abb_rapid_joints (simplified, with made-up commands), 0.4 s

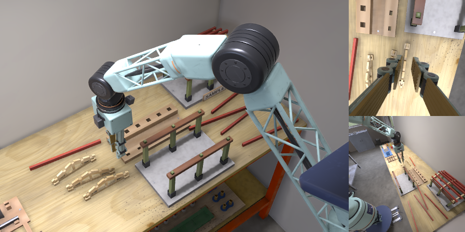R joints -24 35 94 -1 52 -64, 762 328 178, 0 -2 -100, -100 1 0, 24. Torso joints 118. Base. Camera -61 730 1379, 52 -41 -75, -60 -80 3
MoveAbsJ [-24.5,35.1,93.5,-1.0,51.9,-64.4], v10, fine, tool0;
g_MoveTo 24.3;
Set_torso [118.1];
Set_base [0.0,0.0,0.0];

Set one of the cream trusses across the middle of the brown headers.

MoveAbsJ [-27.8,40.3,92.4,0.0,47.2,-61.7], v300, fine, tool0;
Set_base [0.1,0.0,0.0];
